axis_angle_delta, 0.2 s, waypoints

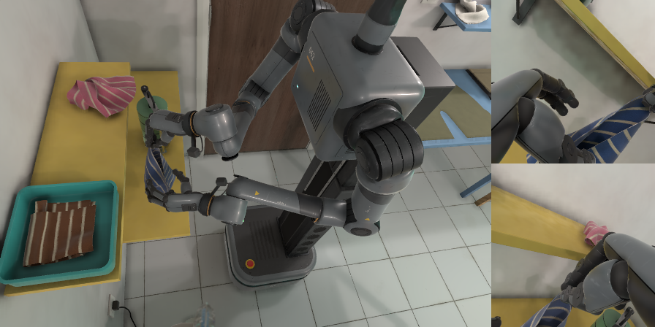R 526 -19 357, 40 -6 -92, 77 -53 37, 0, tips 19 41 124, 24 51 125, 6 39 120, -14 43 56. L 505 39 259, 43 -89 -18, -90 -43 0, 62, tips 17 -8 124, 27 -86 125, 6 -86 125, -13 -40 67. Base. Camera 456 503 1026, -21 -53 -82, -97 18 14

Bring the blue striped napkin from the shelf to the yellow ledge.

right position: 0.0 0.0 0.0; thumb: 0.2 3.0 -1.5; index: -0.1 -1.9 -0.8; middle: 0.0 -0.6 -0.4; ring: 0.0 0.0 0.0
left position: 0.4 -0.2 0.1; rotation: 0.49 0.67 0.56 0.1; gripper: 6.2; thumb: 0.0 0.0 0.0; index: 0.0 0.0 0.0; middle: 0.0 0.0 0.0; ring: 0.0 0.0 0.0
base: 0.0 0.0 0.0
